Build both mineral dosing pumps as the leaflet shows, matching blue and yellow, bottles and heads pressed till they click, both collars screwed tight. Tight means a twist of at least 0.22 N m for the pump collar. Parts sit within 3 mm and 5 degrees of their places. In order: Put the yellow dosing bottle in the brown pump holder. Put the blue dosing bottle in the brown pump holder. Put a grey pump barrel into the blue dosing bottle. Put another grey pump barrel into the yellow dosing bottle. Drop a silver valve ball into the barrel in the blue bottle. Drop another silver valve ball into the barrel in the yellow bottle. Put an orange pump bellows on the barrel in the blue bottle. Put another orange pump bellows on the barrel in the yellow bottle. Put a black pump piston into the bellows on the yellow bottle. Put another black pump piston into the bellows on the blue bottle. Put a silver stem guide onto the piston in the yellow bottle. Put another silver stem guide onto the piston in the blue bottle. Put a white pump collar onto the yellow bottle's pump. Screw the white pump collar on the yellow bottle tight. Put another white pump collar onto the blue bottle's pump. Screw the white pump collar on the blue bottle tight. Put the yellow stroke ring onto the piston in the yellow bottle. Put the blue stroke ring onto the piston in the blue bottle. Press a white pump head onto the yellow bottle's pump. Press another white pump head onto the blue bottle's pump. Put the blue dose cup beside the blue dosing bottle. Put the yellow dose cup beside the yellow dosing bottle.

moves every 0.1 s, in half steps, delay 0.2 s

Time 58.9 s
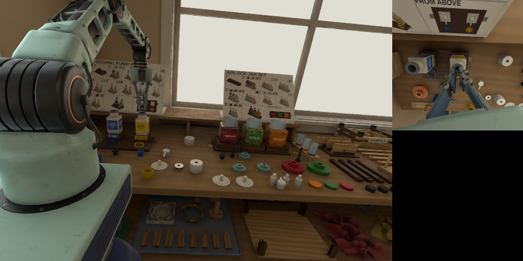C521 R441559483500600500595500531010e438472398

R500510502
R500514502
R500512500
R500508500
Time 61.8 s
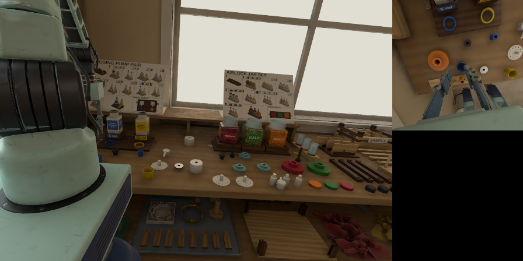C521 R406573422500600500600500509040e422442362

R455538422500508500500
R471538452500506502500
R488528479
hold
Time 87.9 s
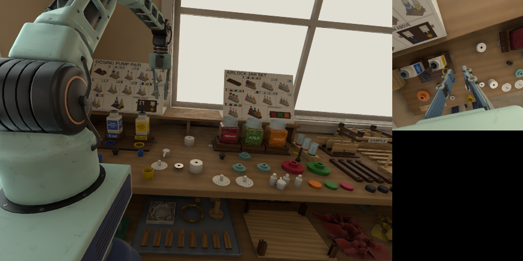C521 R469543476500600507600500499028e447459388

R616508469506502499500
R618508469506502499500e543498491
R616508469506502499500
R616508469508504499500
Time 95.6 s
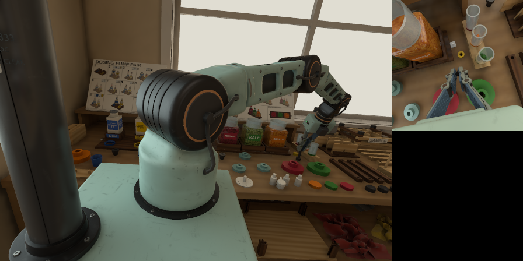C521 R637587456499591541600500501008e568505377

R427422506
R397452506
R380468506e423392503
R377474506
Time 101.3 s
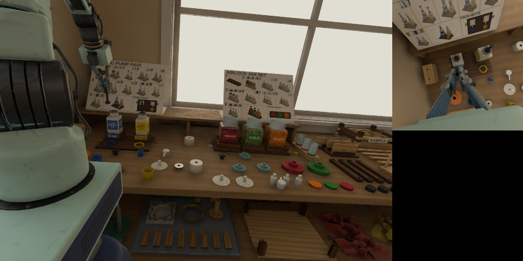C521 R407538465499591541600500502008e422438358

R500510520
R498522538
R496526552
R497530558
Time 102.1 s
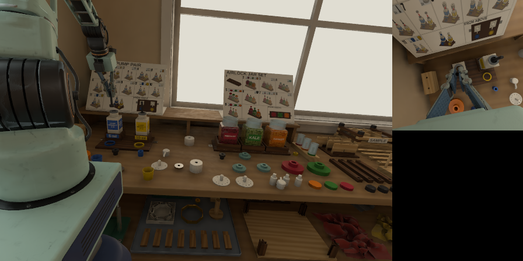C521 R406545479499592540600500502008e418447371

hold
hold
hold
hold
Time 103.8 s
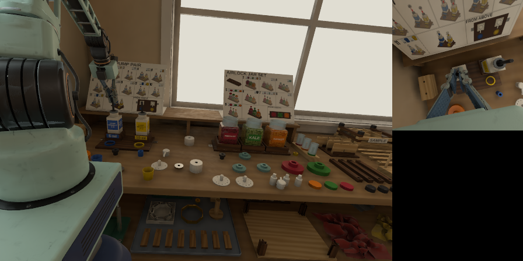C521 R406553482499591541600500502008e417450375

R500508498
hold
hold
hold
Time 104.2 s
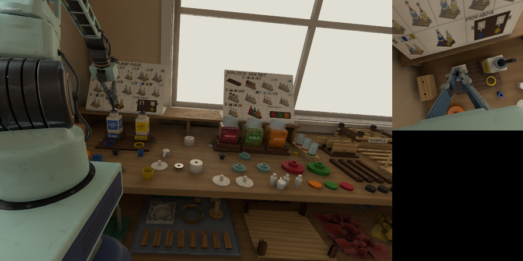C521 R406555482499591541600500502008e417451376

hold
R498500500500500500540
R498500500500500500540
R500500500500500500540
R500498500500500500540
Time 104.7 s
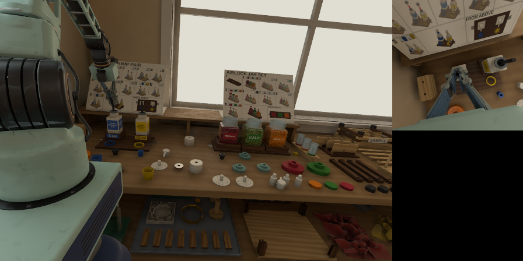C521 R406555482499591541600500502008e417451376

hold
R500500500
hold
hold
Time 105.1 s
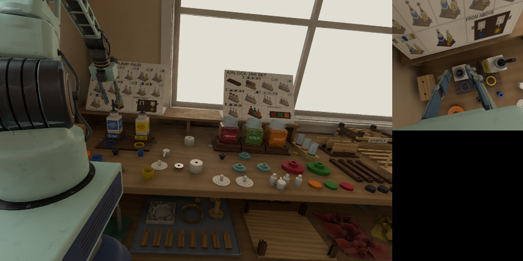C521 R406554481499591541600500502054e417451376

R500492500
R500474500
R505458489498500500500
R514452463492500499500
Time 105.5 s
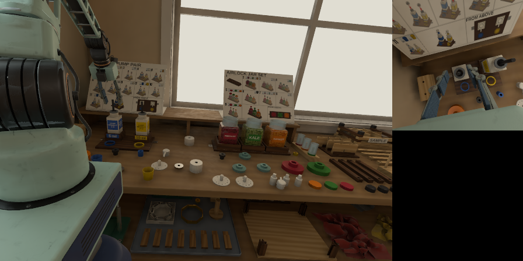C521 R406553482499591541600500502054e417450376

R525468439488500501500
R534512417486500500500
R539546406484500500500
R540556402482502500500
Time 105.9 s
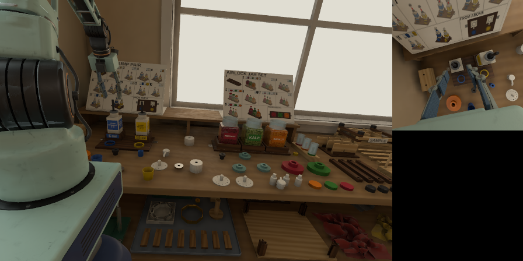C521 R410546472499593536600500502054e420445369

R540556402482502500500
R540556402484500500500
R539556404484500500500
R539554404482502500500
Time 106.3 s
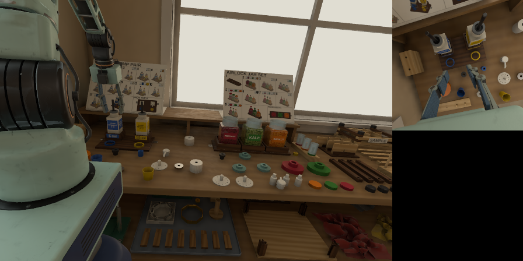C521 R419558450499597524600501501054e425440363

R537554404482500498500
R537554404484500498500
R537556404484500500500
R539556408482502500500
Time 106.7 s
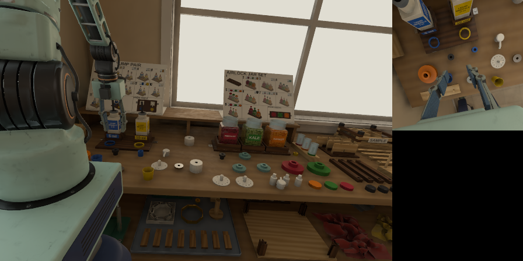C521 R428570429500599513600500501054e429438360

R531552427486502500500
R517542458490500501500
R506530481
R503514492496500500500
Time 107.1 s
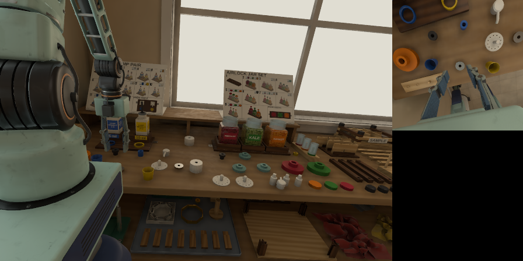C521 R435582411499600502600500500054e432438362

R500502498
hold
hold
R500510500
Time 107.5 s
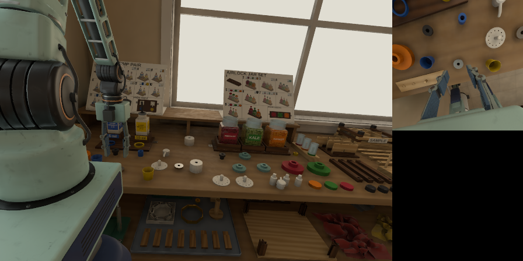C521 R436585410500600500600500500054e432440365

R502522502
R502538504
R502550504
R502552502
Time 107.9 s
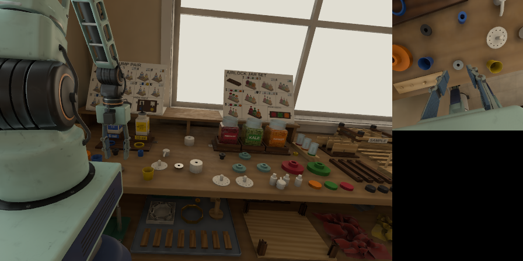C521 R436588410500600500600500500054e432441367

R502546502
R500532502
R500522500
R500510498
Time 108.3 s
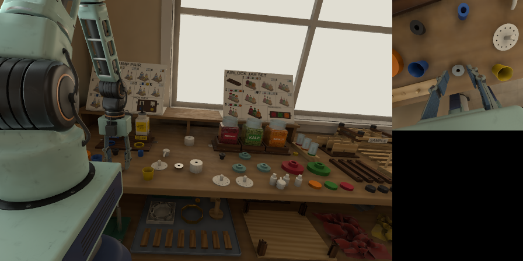C521 R436599411500600500600500500054e432448377

hold
R500500500
hold
R500500500500500500460
R500500500500500500460
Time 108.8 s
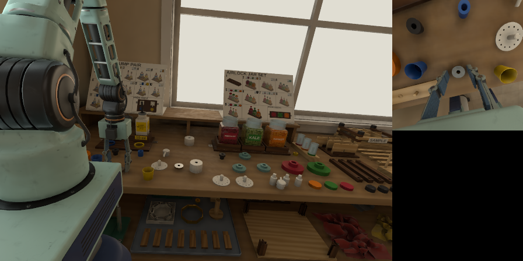C521 R436601411500600500600500500054e433450379

R500500500500500500460
R500500500500500500460
R500500500500500500464
hold
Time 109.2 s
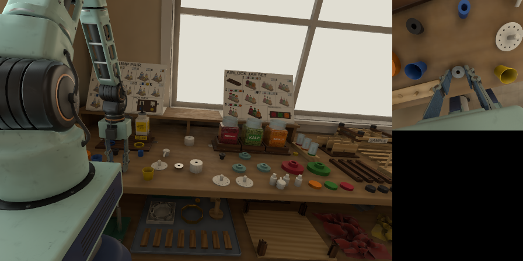C521 R436601411500600500600500500036e433450379

R500496500
R500480500
R500458500e488474464
R501426508
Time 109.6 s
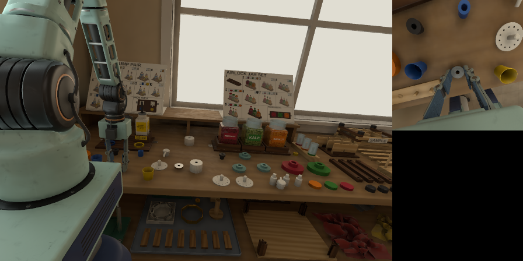C521 R436601411500600500600500500035e433450379

R502406520
R504404549
R507414577
R507424593
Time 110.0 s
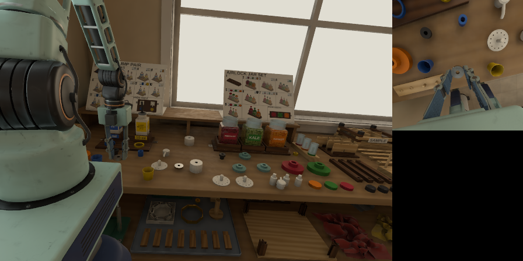C521 R436586413499600500600501500035e431441367

R508430600500500498500
R508432602
R508432602
R508432602
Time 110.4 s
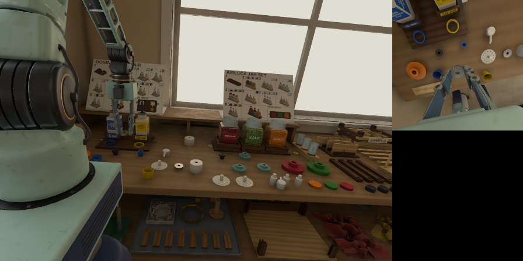C521 R437568431500600500600500500035e431441366

R508432602
R508434602
R508438602
R508458604
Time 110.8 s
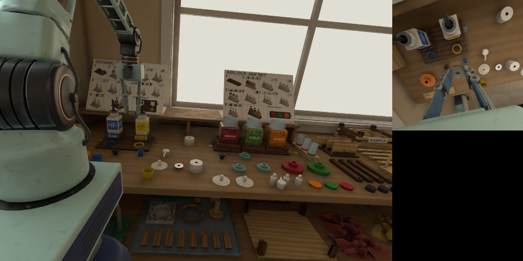C521 R439553454500600499600500500035e432446375

R508482604
R507504581
R502512551
R499508522
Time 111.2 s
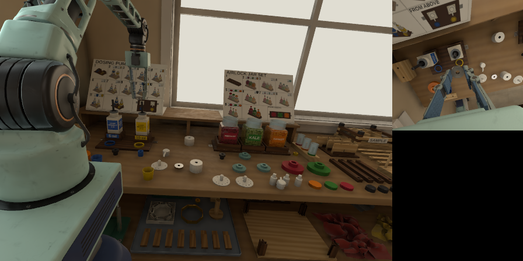C521 R440543476500600499600500501035e434461390

hold
hold
R500500500
hold
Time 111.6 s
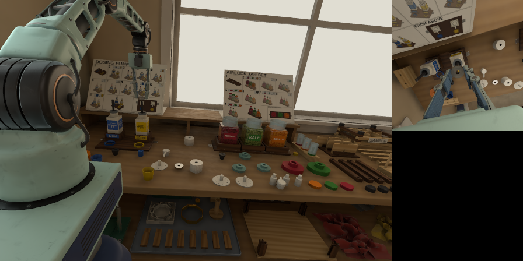C521 R441545483500600500600500501035e435467396

R500504502
R500506502
R500506500
R500506500
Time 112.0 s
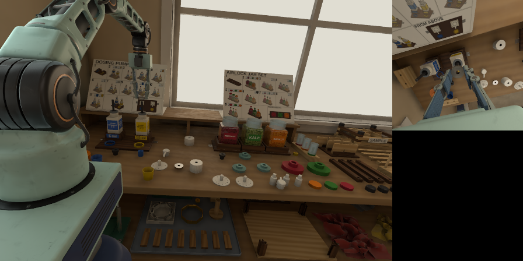C521 R441545483500600500600500501035e435468396

R500506500
R500510500
R500510500
R500510500
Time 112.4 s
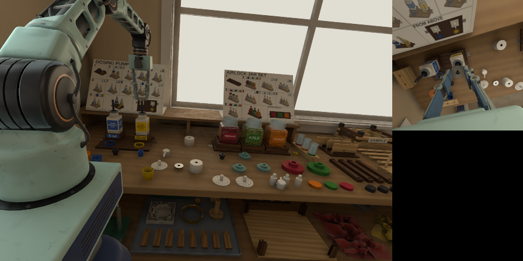C521 R441546483500600500600500501035e435468396

R500510500
R500510500
R500510500
R500510500
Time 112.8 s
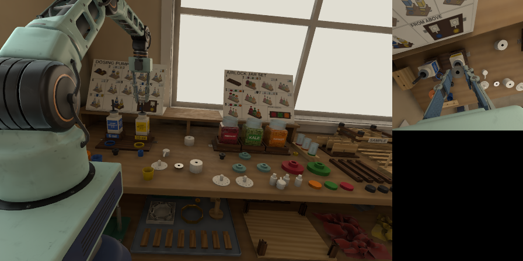C521 R441549483500600500600500501035e435468396

R500510500
R500510500
R500512500
R500512500
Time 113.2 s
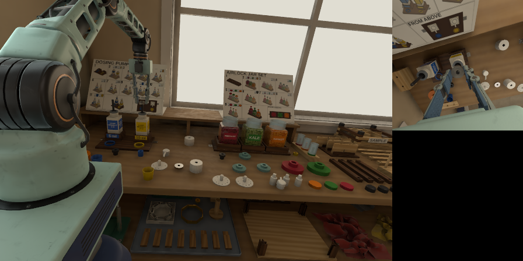C521 R441551483500600500600500501035e435469397

R500510500
R500508500
R500510500
R500510500
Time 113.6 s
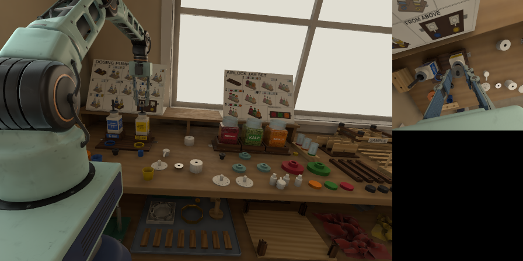C521 R441554483500600500600500501035e435469397

R500510500
R500510500
R500510498
R500510498
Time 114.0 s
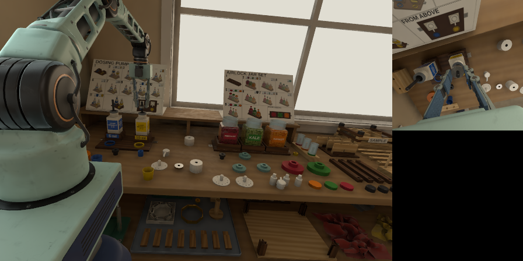C521 R441556483500600500600500501035e435470397

R500508500
R500510502
R500510500
R500510500
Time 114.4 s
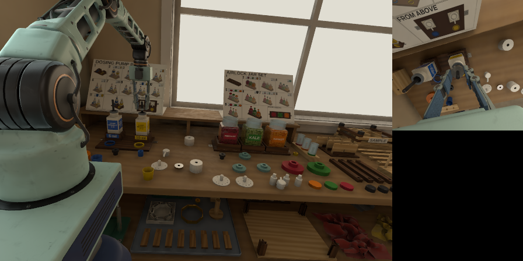C521 R441558483500600500600500501035e434470398

R500510500
R500510500
R500510500
R500510500
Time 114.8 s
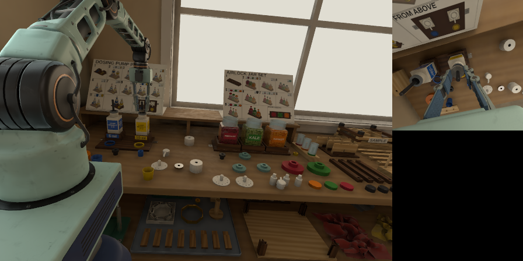C521 R441561483500600500600500501035e434471398

hold
hold
hold
R500502500500500500519
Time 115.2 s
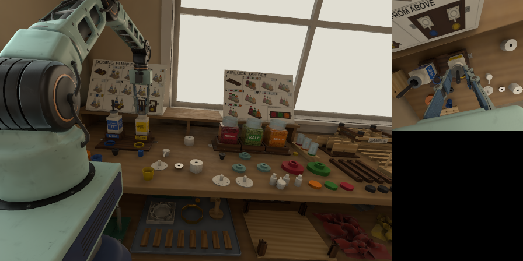C521 R441562483500600500600500501035e434472398

hold
hold
hold
hold
hold
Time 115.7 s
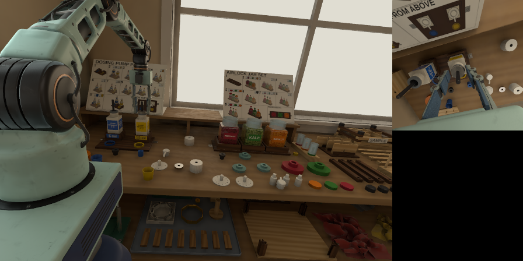C521 R441563483500600500600500501054e434472398

R500490500
R500472500
R502444498
R502414496500496500500
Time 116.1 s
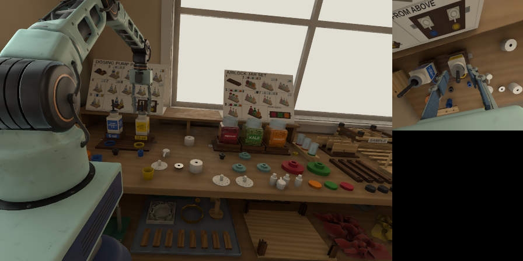C521 R441561483500600500600500501055e434471398

R516414482500486500500
R540444454498474500500e511446461
R558486432498466500500e516438451
R563524425500462500500e524444450
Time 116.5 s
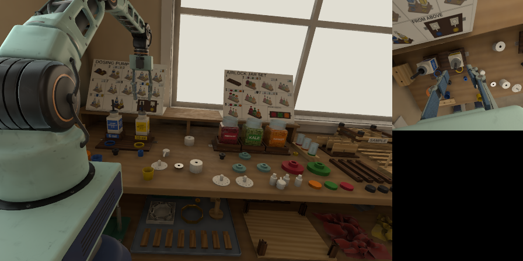C521 R443545480500600501600500508055e436465394

R566548421498460500500e527456455
R566556421498462500500
R566558421498462502500
R566556421498462500500
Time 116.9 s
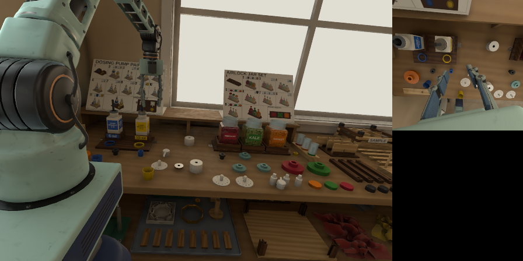C521 R458551463500600500593500537055e440453383

R565556423500462500500
R564556421500462500500
R566556421498462500500
R566558421498462500500
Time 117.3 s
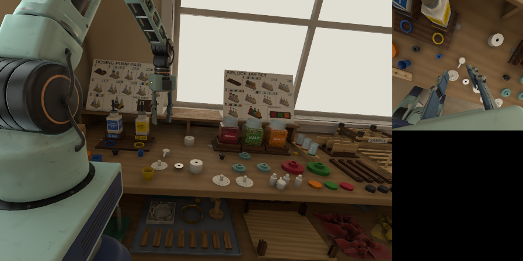C521 R473564446500600501579500562055e448447377

R563558425498462500500
R558556430500464500500
R545552445500470500500
R528542467500478500500
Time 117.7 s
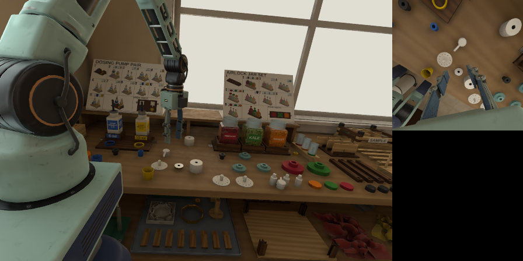C521 R487577430500600500557500582055e458446373

R512528485498488500500
R502512496
hold
R500500500
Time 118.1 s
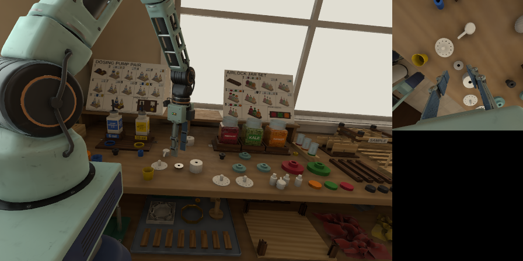C521 R493585423500600500545500589055e465449373

hold
R502504500
R502514500
R502528500
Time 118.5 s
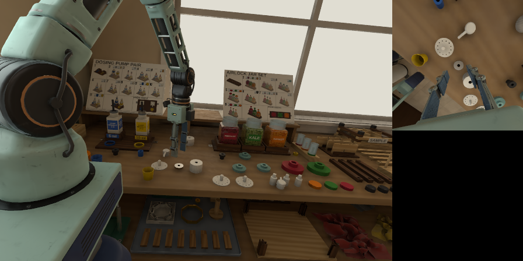C521 R493585423500600500545500589055e465449374

R502544502
R500552502
R500550502502498500500
R500540502
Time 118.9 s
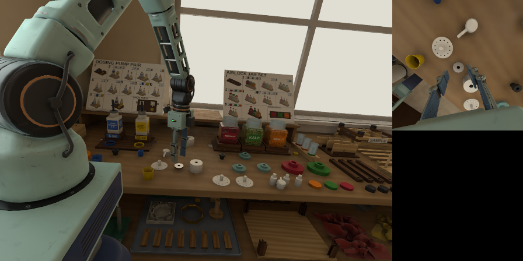C521 R493593423500600499546501589055e467452377

R500528500
R500516500
hold
hold
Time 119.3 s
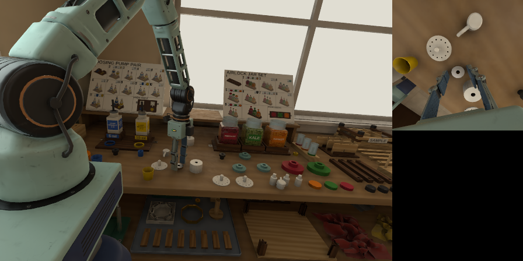C521 R493601424500600500545500589055e470457381

R500500500
hold
R500500500500500500460
R500500500500500500460
R500500500500500500460
R500500500500500500460
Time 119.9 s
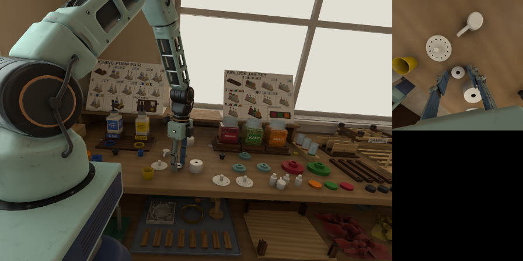C521 R493601424500600500545500589053e470458382

R500500500500500500463
hold
hold
hold
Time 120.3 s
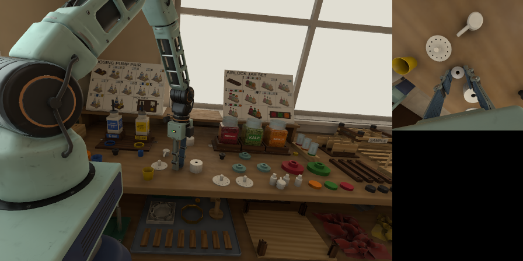C521 R493601424500600500545500589036e470458382

R500490500500502500500
R500470500
R496440504500506500500e471466476
R487410509500514500500e456452467
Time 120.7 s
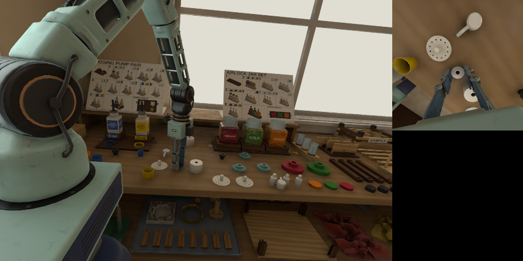C521 R493600424500600500546500589036e470457381

R467406522498520500500e447456468
R441420541498524500500e444470481
R421436559498524500500
R410446564498524500500
